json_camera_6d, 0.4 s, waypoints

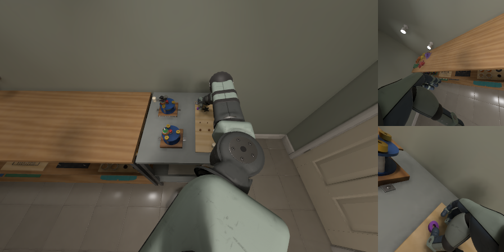R 72 -146 960, -26 58 77, -11 -81 57, 18, tips 14 18 90, 14 61 92, 5 36 62, -8 34 55. L -534 201 238, 0 57 82, 81 48 -33, 81, tips 13 10 103, 18 -89 104, 3 -89 105, -11 -90 102. Base. Head -54 55. Camera 733, 0 -57 -82
{"right": {"position": [0.072, -0.146, 0.960], "rotation": [-0.958, -0.063, -0.280, -0.113, -0.814, 0.569], "gripper": 0.018, "thumb": [0.014, 0.018, 0.090], "index": [0.014, 0.061, 0.092], "middle": [0.005, 0.036, 0.062], "ring": [-0.008, 0.034, 0.055]}, "left": {"position": [-0.534, 0.201, 0.238], "rotation": [0.586, -0.665, 0.464, 0.810, 0.481, -0.335], "gripper": 0.081, "thumb": [0.013, 0.010, 0.103], "index": [0.018, -0.089, 0.104], "middle": [0.003, -0.089, 0.105], "ring": [-0.011, -0.090, 0.102]}, "base": [0.000, 0.000, 0.000], "head": [-0.945, 0.961]}

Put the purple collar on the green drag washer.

{"right": {"position": [0.070, -0.130, 0.978], "rotation": [-0.958, -0.062, -0.279, -0.113, -0.815, 0.569], "gripper": 0.018, "thumb": [0.015, 0.018, 0.090], "index": [0.014, 0.061, 0.091], "middle": [0.005, 0.036, 0.062], "ring": [-0.008, 0.034, 0.055]}, "left": {"position": [-0.534, 0.201, 0.238], "rotation": [0.586, -0.665, 0.463, 0.810, 0.481, -0.336], "gripper": 0.081, "thumb": [0.013, 0.010, 0.103], "index": [0.018, -0.089, 0.104], "middle": [0.003, -0.089, 0.105], "ring": [-0.011, -0.090, 0.102]}, "base": [0.000, 0.000, 0.000], "head": [-0.944, 0.961]}
